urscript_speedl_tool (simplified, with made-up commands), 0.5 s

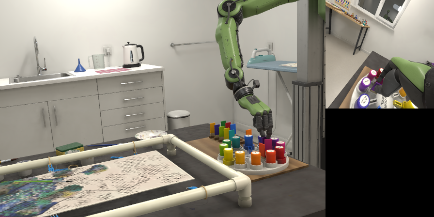R 314 359 1172, 14 99 -8, 33 -13 -94, 4, tips 15 33 124, 15 61 126, 7 44 69, -10 40 62. Base. Camera 450, -2 21 98, 100 7 0

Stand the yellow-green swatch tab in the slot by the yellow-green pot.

speedl(in_tool([-0.025, -0.160, -0.050, 0.12, 0.34, -0.20]), a=5)
rq_move(244)
set_thumb([0.000, 0.000, 0.000])
set_index([0.000, 0.000, 0.000])
set_middle([-0.002, 0.000, 0.008])
set_ring([0.000, 0.000, 0.003])
set_base([0.000, 0.000, 0.000])
